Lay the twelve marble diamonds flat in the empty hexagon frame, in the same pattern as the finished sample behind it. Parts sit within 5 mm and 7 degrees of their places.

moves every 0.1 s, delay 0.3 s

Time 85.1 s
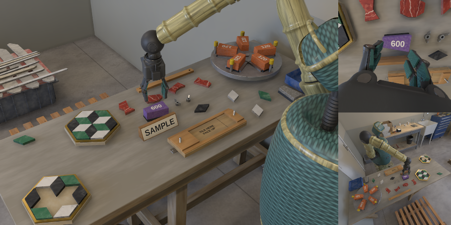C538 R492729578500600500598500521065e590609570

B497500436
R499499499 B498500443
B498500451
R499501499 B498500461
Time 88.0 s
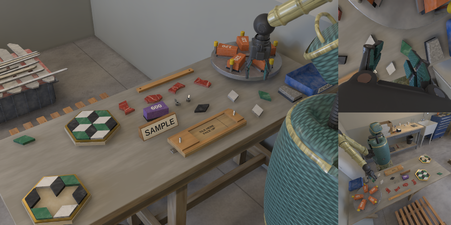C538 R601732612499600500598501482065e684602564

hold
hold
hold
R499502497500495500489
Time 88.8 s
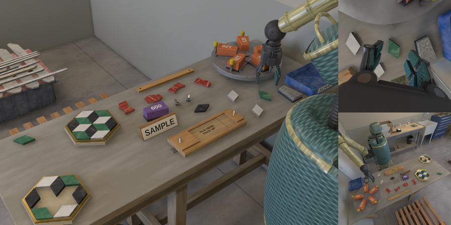C538 R610738611500600500599500485063e689603564

R499528498e488508517
R500524500
R500514500
R500508499
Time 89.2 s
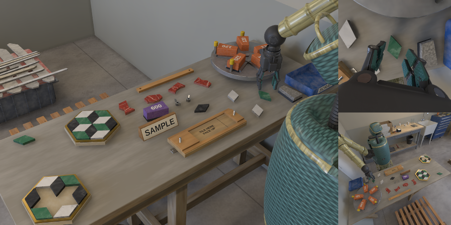C538 R610744609500600500600500500054e689605568

R500507500
R500506500
R500504500
hold
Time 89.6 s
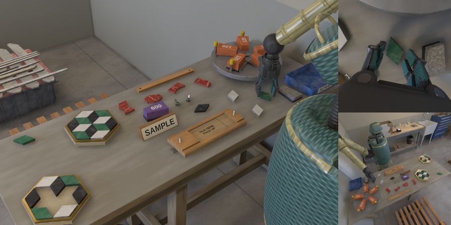C538 R610752609500600500600500500054e684607572

R499501500
R499500500500500500483
hold
hold
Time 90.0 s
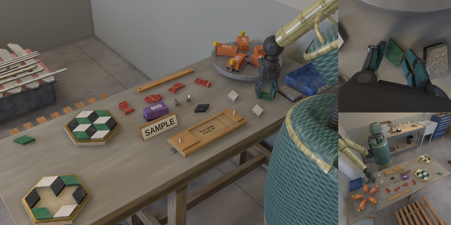C538 R610754609500600500600500500054e682607573

R500500499
R500499499
R500492499
R500485500
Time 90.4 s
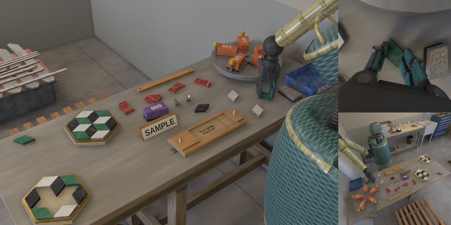C538 R610754609500600500600500500041e682607573

R500488500
hold
R499500500
hold
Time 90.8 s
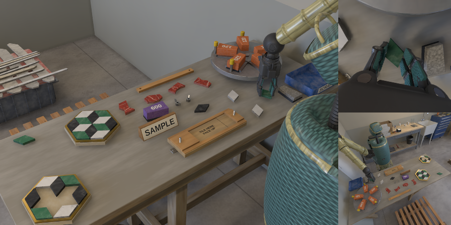C538 R610750609500600500600500500041e684606571

R500497499
R500489500500501500500e509499497
R499479500e515497491
R497466500500502500500e518494484
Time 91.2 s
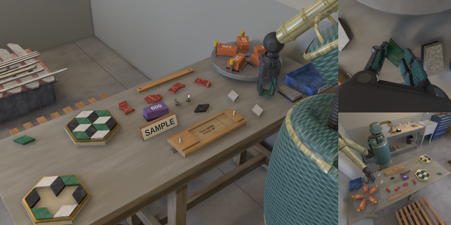C538 R610749609500600500600500500041e685606570

R494454500500502500500e518492479
R488449502500502500500e513492480
R481450504500503500500e503493485
R471458507500503500500e488493492
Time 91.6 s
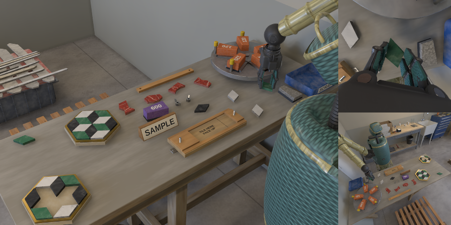C538 R609738609500600500600500497041e690604566

R461466509500502500500e475495500
R452479510499502500500e462498508
R448491511500503500500e454500513
R447498512500503500500
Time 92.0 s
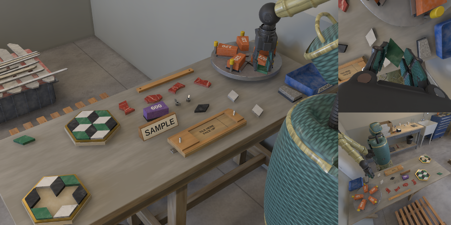C538 R600718611500600500600500494041e692601559

R450500511500502501500
R460501509500502501500
R472501506
R486501503
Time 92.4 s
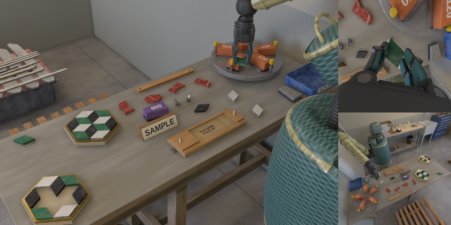C538 R575713617501600499599499490041e668601565

R496501501
hold
hold
B500500502
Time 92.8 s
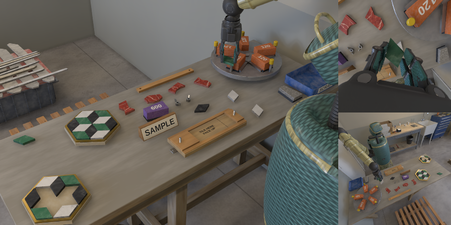C538 R567714619500600500599500488041e661602567

B501500509
B501500518
B502500528
R498500499 B502500537
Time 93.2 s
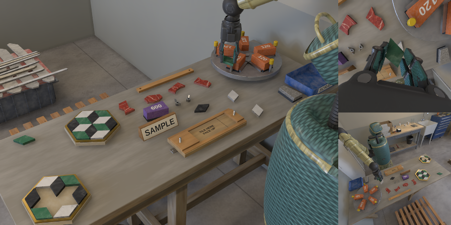C538 R567714619500600500599500489041e661602567

B503500545
B504500553
R499499499 B504500560
B504500566
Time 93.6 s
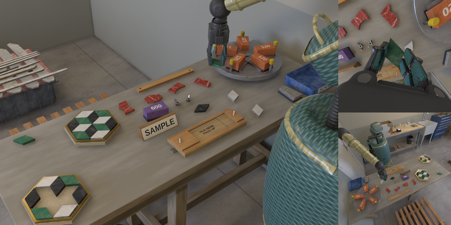C538 R551714613500600500600500498041e651602570

R499499499 B505500571
B506500576
B506500578
B505500580
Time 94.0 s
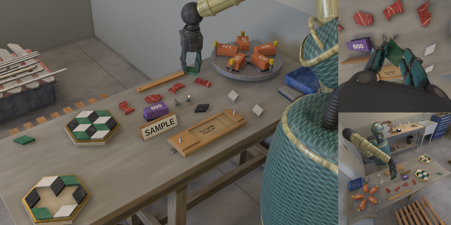C538 R521713597500600500599500517041e629602574

R500499498 B505500580
B506500580
B506500578
R500500500 B505500575
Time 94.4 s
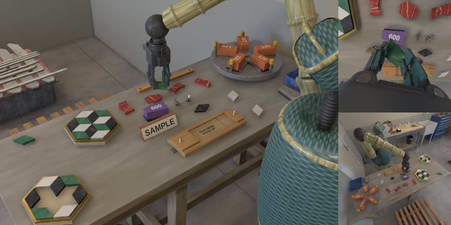C538 R486714565500600500590500543041e592602571

B505500570
R501499500500500501500 B505500565
B504500559
B504500552
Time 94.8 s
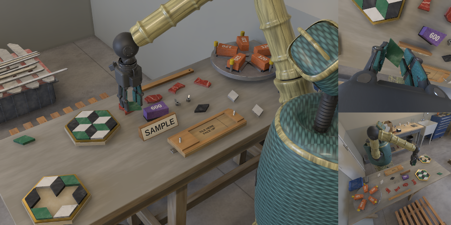C538 R463714532500600500578500562041e566602561

R502498500 B503500543
R501499501 B503500534
B502500526
R500500501 B501500517
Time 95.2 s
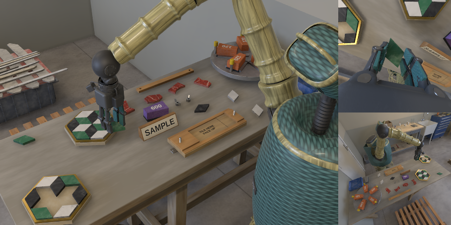C538 R452714505500600500567500574041e549602551

R501499501
R501499501e499501504
Re499502504
hold
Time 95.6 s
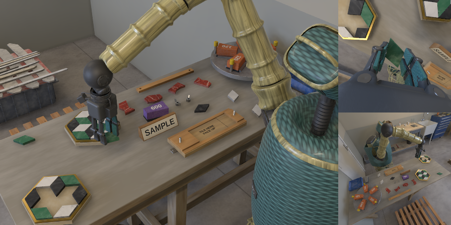C538 R450714496500600500563500578041e544602547

hold
hold
hold
hold
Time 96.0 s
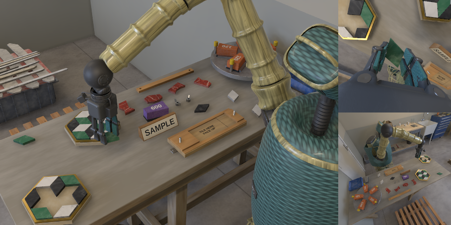C538 R450714497500600500563500578041e544602549

hold
R496505494500501500500
R491512488500503500500
R485519480500504500500
R480522474500505500500
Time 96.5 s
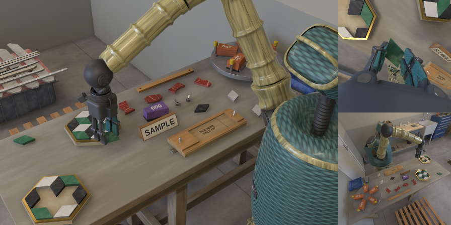C538 R450714497500600500563500578041e544602549

R475520468500506500500e469512469
R471516463500506500500e469515467
R469511461500505501500e471515466
R470506461500505501500e474515466
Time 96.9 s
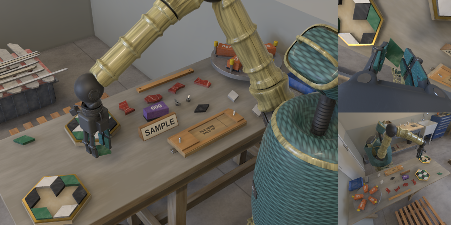C538 R440723485500600500569500572041e531606536

R471508462500506501500
R472515463499506501500
R476524469499505500500
R482530478500505500500
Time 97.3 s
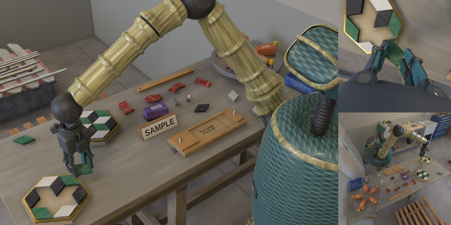C538 R428727471500600501574499567041e521612525

R490529488500505501500e484516486
R496523495500504501500
R500512500
R500504501
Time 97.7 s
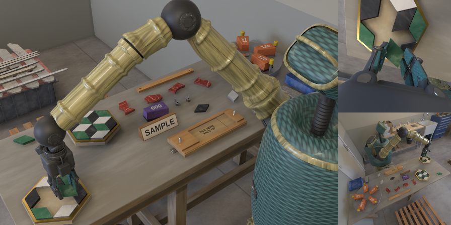C538 R419738459501600500579499561041e510621511

R500499500
hold
hold
hold
R500502503
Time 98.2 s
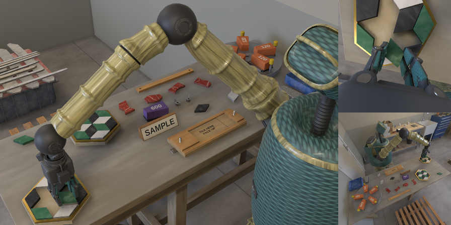C538 R418743458500600500581500559041e507624509

R499504506500501500500
R499505505
R500505502
R500505500
R500505499
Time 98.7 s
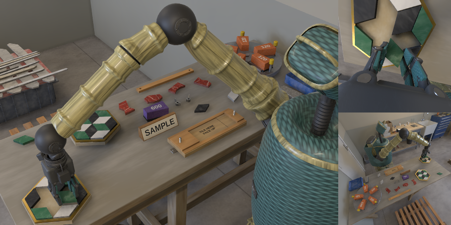C538 R418744460500600500581500558041e507624510

R501504499
R502504499
R502503499
hold
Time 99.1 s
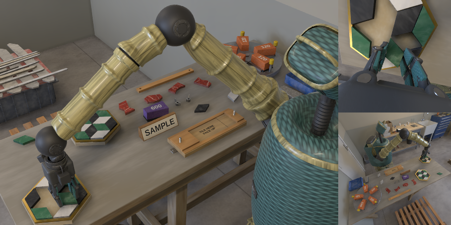C538 R418746460500600500581499558041e506625509

hold
hold
R500500500500500500510
hold
hold
